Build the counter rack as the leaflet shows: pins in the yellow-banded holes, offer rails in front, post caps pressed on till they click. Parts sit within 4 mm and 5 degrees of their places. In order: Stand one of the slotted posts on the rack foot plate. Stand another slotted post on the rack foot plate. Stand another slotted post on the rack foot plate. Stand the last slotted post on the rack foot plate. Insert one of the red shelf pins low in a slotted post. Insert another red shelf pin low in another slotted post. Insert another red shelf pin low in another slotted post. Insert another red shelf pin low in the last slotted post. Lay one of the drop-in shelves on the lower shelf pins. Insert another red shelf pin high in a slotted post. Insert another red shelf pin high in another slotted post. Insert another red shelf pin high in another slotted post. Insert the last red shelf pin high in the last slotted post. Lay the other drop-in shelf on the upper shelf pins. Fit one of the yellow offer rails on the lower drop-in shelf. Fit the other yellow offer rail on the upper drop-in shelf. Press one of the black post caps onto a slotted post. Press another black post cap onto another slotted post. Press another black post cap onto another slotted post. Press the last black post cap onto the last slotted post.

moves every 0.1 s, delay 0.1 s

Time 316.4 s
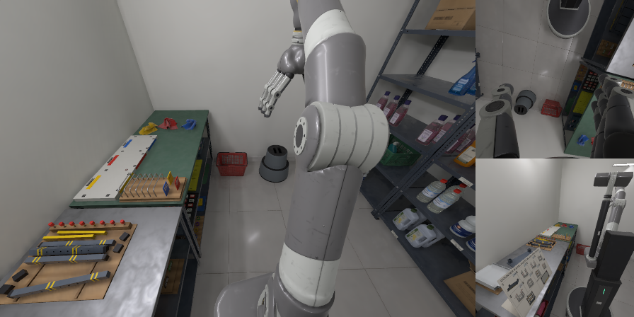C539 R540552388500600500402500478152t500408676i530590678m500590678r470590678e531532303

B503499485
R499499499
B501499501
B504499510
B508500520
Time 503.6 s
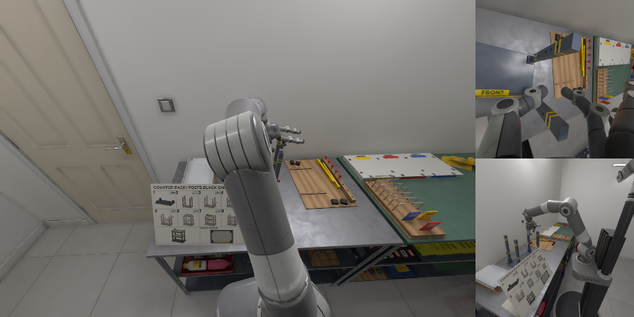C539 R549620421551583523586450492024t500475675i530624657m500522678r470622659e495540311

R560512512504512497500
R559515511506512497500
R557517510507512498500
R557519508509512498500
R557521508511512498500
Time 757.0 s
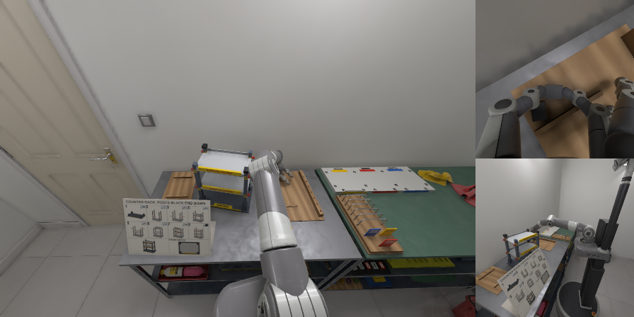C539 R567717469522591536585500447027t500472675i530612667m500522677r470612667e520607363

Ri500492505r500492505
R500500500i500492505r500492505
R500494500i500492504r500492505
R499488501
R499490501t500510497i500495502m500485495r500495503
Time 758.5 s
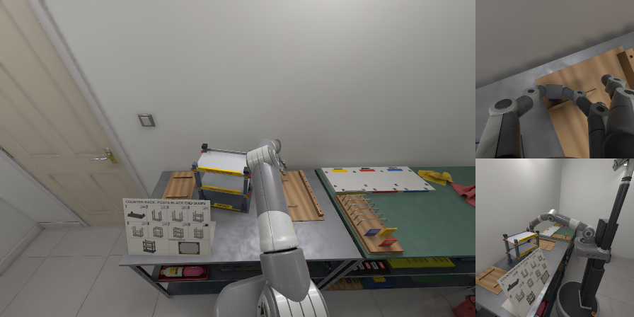C539 R556695469516592536594498465028t500471676i530594676m500523678r470596675e517592359

R456455499495479500500t500510497m500486496
R458454498495479500500t500511497m500484495
R458454496495479501500t500511497i500499500m500482494
R457453495496479501500
R457453494496479501500
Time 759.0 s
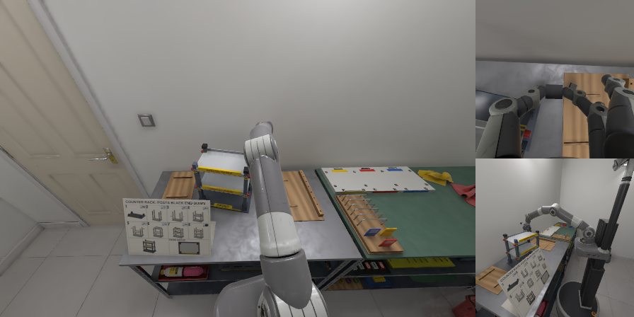C539 R532670468502594533600496504027t500472675i530594676m500523678r470595676e514577353

R457454492496480501500
R458456489497480501500
R456458486498479501500
R454461482499478501500
R453465478500479501500
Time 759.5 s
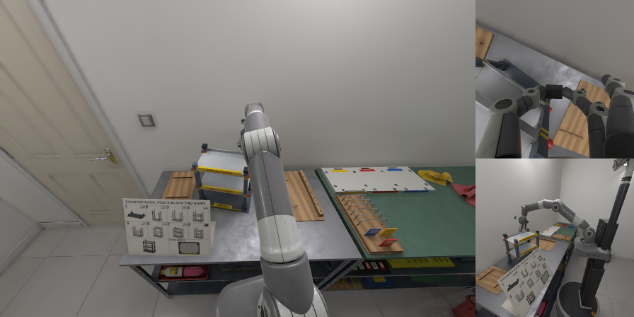C539 R508646462490595528590497543027t500472675i530594676m500523678r470595676e512566346

R452469474501479500500
R452471471501479499500
R453475467502479499500
R453479465502479498500
R454481462502480497500
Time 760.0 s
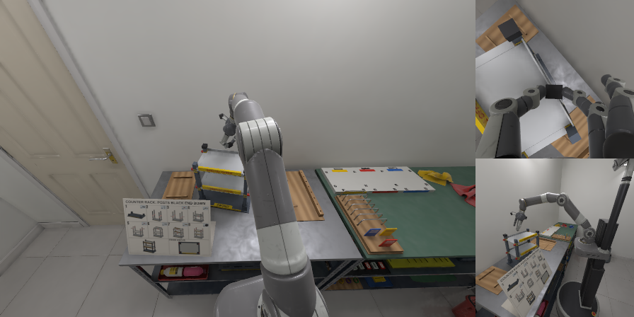C539 R482630446481595525566494575027t500472675i530594676m500523678r470595676e508553333

R455484459502480496500
R456488457502480494500
R458491455501481493500
R459495455501482493500
R462500457501483493500
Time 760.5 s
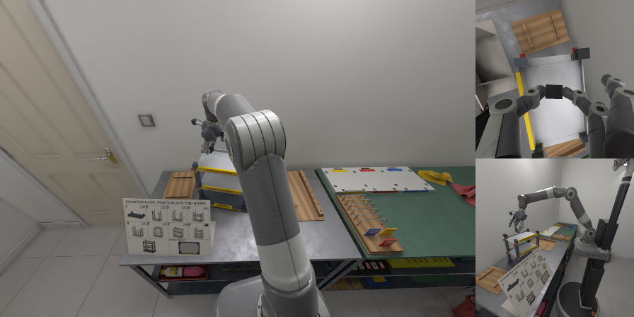C539 R457623423481596522533485593027t500472675i530594676m500523678r470595676e503542317

R471506467501487494500t500509497m500485495
R482510480501492496500t500508498m500487496
R492508492t500507498m500489496r500499500
R499503498499499500500t500504499m500493498
hold
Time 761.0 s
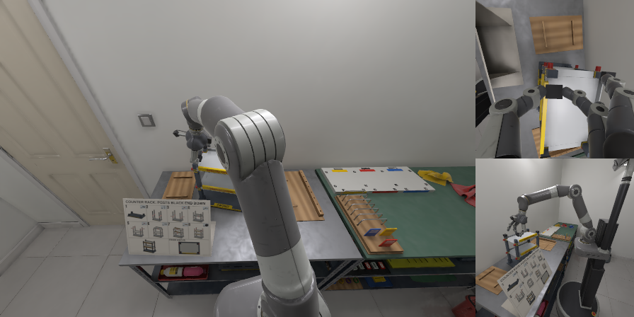C539 R446626410485596522515480597028t500472675i530594676m500523678r470594676e500538309

Rr500501500
R498500500i500501500
R491503501500500501500
R483506502
R479508502500500502500
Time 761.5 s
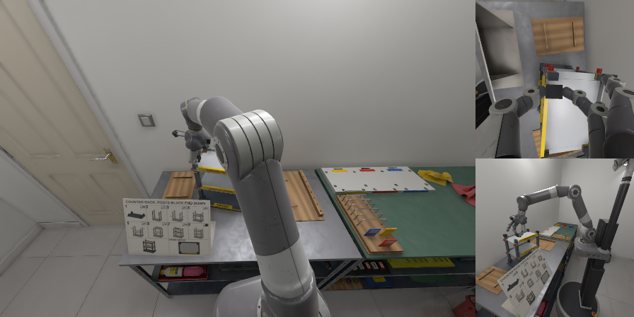C539 R443627411484596521515481597028t500472676i530595676m500524678r470595676e499539310

R481508502
R490507501
R497508500
R500507500
R500505500
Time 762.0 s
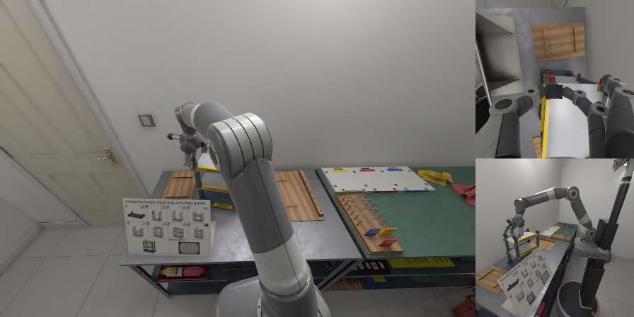C539 R437632411483596521515482597028t500472676i530595676m500524678r470595676e495542313

R502503501
R505501502
R507500504
R507500505500500501500
R505500504498500505500
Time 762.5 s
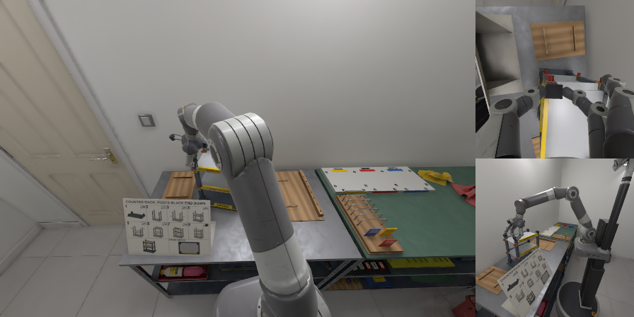C539 R439633413482596521516482597028t500472676i530595676m500523678r470595676e496542314

R504501502496501509500
R506503502494501512500t500505498m500491497
R505504502493501513500t500507498m500489497
R504504502493501513500t500508498m500487496
R502504501494501512500t500509497m500485495
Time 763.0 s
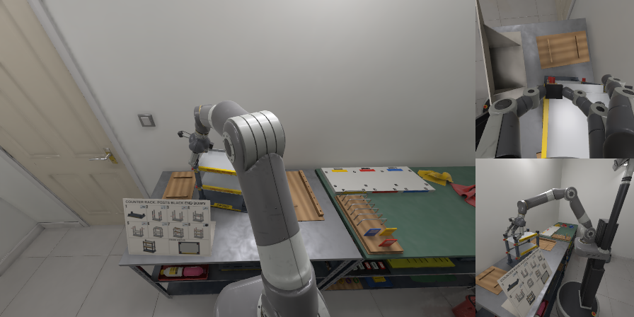C539 R440634413465593513519494598028t500472675i530595676m500523678r470595676e502542317

R500505499496500507500t500510497i500499500m500484494
R497506498t500512497m500482494
R495508498500500501500
R495509500
R497504501t500507498m500488496r500499500
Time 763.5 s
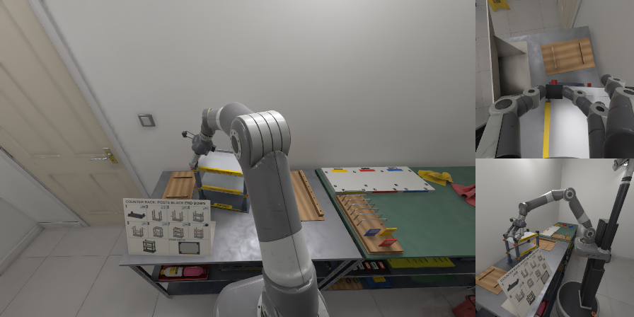C539 R439636413456590509520500598027t500472675i530594676m500523678r470595676e506543320

Rt500506498m500490497
Rt500507498m500488496
Rt500509497m500486495
Rt500510497m500484495r500501500
R500500500t500511496m500483494
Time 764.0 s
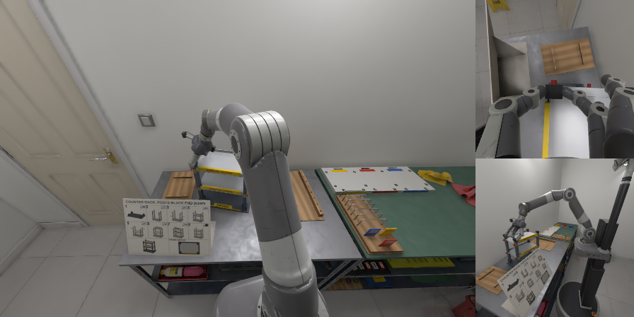C539 R439636413456589509520500598027t500472675i530594676m500523677r470594676e505543321

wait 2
Rt500511497
Rt500507498m500489497
Rt500502499m500497499
Rt500499500m500501500
Rt500498500m500502500
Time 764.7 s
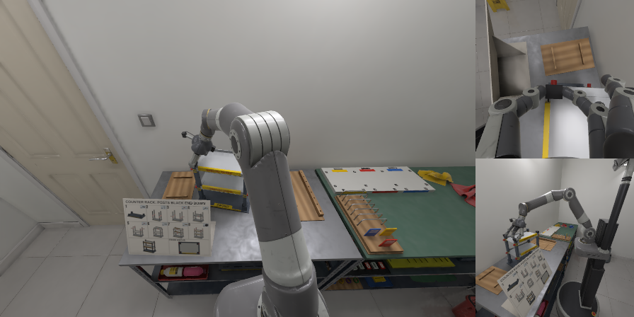C539 R439636413456590509520500598030t500471675i530594676m500524678r470595676e505543321

Rt500497500m500503500
Rt500494500i500504498m500507500r500504498
Rt500494500i500515492m500507500r500516491
Rt500497500i500517491m500505500r500517491
Ri500520488r500516490
Ri500517488r500515489
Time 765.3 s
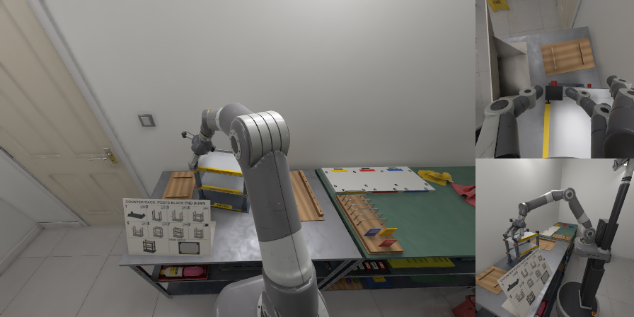C539 R439636413456590509520500598043t500465675i530606670m500532678r470607670e505543321

Ri500512491r500512490
Ri500507494r500509493
R500498500
R500492500r500502498
R500487499i500501499
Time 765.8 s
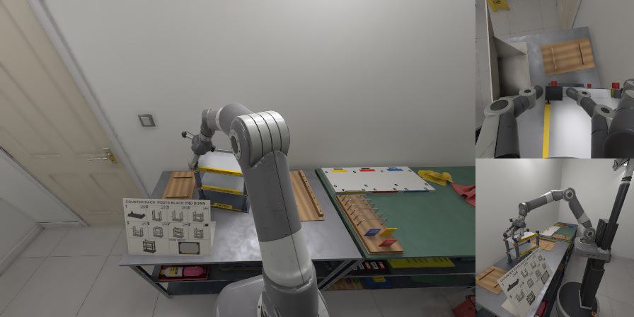C539 R439636413456590509520500598044t500465675i530624658m500532678r470624657e505543321

R500486499
R500488500
R500493500
hold
R500500500
